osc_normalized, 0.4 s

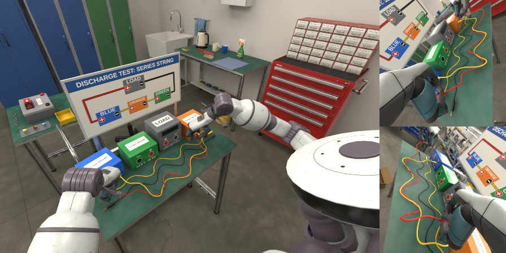R 749 -178 898, 14 -14 -98, 64 77 -2, 0, tips 24 44 133, 28 70 136, 9 56 78. L 739 313 895, 12 15 -98, -70 71 2, 0, tips 24 -44 133, 27 -70 136, 9 -56 79. Base. Camera 207 376 1571, 58 -54 -61, -67 -74 1

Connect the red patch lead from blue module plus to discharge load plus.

[0.121, 0.383, -0.020, 0.034, 0.059, 0.412, 0.99, 0.000, 0.000, 0.000, 0.000, 0.000, 0.000, 0.000, 0.000, 0.000, 0.168, -0.017, -0.093, -0.041, 0.034, -0.383, 1.00, 0.000, 0.000, 0.000, 0.000, 0.000, 0.000, 0.000, 0.000, 0.000, 0.000, 0.000, 0.000]
